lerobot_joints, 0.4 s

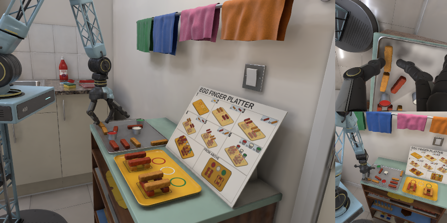R joints -13 23 17 142 -23 16 21, 416 192 899, 2 1 -100, 86 51 2, 26, tips 0 -26 176, 30 125 157, 0 23 178, -30 125 157. Torso joints 518. Camera 673 -961 1277, 6 96 -27, 100 -5 5
{"j1.pos": -13.3, "j2.pos": 22.6, "j3.pos": 16.6, "j4.pos": 141.7, "j5.pos": -23.5, "j6.pos": 16.5, "j7.pos": 20.7, "grip.pos": 17, "thumb_x.pos": 0.0, "thumb_y.pos": -26.3, "thumb_z.pos": 175.8, "index_x.pos": 30.3, "index_y.pos": 124.7, "index_z.pos": 156.8, "middle_x.pos": 0.0, "middle_y.pos": 23.3, "middle_z.pos": 177.9, "ring_x.pos": -30.3, "ring_y.pos": 125.0, "ring_z.pos": 156.6, "t1.pos": 518.1}

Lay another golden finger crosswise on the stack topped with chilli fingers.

{"j1.pos": -13.3, "j2.pos": 23.3, "j3.pos": 16.7, "j4.pos": 140.4, "j5.pos": -23.3, "j6.pos": 17.1, "j7.pos": 20.5, "grip.pos": 17, "thumb_x.pos": 0.0, "thumb_y.pos": -27.0, "thumb_z.pos": 175.8, "index_x.pos": 30.3, "index_y.pos": 124.5, "index_z.pos": 156.9, "middle_x.pos": 0.0, "middle_y.pos": 23.8, "middle_z.pos": 177.8, "ring_x.pos": -30.3, "ring_y.pos": 124.6, "ring_z.pos": 156.8, "t1.pos": 518.1}
